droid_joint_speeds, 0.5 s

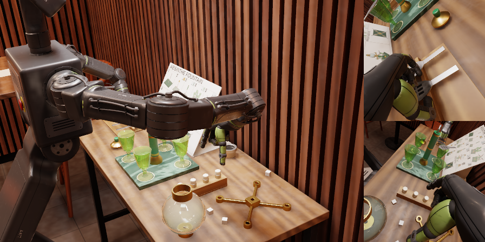R joints 97 69 -109 87 134 -79 -73, 395 -333 221, -26 2 -97, 5 100 0, 72, tips 15 -12 123, 15 106 123, 6 43 74, -10 40 66, -21 40 59. L joints 61 62 -96 55 137 -69 -118, 411 440 21, 0 0 -100, 2 100 0, 29, tips 16 -17 107, 16 -77 108, 6 -44 74, -10 -40 66, -21 -39 59. Torso joints 442. Base. Camera -186 -1270 858, 42 80 -43, 87 -49 -7

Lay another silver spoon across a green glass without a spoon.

[0.00, -0.01, 0.00, -0.01, 0.00, 0.00, 0.00, 0.25, 0.000, 0.000, 0.000, 0.000, 0.000, 0.000, 0.000, 0.000, 0.000, 0.000, 0.000, 0.000, 0.000, 0.000, 0.000, -0.03, -0.04, 0.01, -0.06, 0.01, 0.00, -0.03, 0.71, 0.000, 0.000, 0.000, 0.000, 0.000, 0.000, 0.000, 0.000, 0.000, 0.000, 0.000, 0.000, 0.000, 0.000, 0.000, 0.000, 0.000, 0.000, 0.000]
